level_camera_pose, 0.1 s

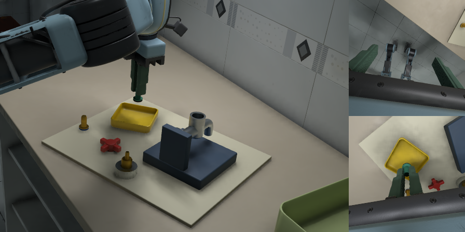R -29 509 1036, 0 100 0, 57 0 -82, 10. L -393 313 1076, 0 100 0, 81 0 -59, 110. Base. Camera 603, 5 48 87, 100 -10 0
R493627509500600500557500418010 L402578519500600500581500441110 B500500500

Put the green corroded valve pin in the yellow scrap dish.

R492629510500600500557500418000
